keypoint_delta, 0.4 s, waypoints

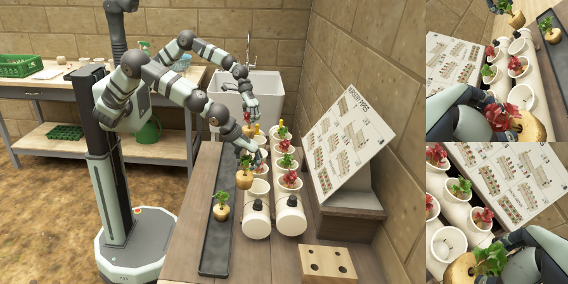R 113 538 798, 0 100 0, 100 0 -8, 33, tips 13 15 104, 18 58 105, 4 63 106, -10 55 102. L 157 549 1163, 0 100 0, -50 0 87, 30, tips 13 -18 105, 17 -61 106, 3 -61 105, -10 -63 102. Base. Camera 796, 0 50 87, 100 0 0

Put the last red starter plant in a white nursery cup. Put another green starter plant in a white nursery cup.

R550519545514500501485500500t499514497i500493499m500494499r500499500 L545506521504501483498501513t499486497i500510498m500504499r500502500 B500500500
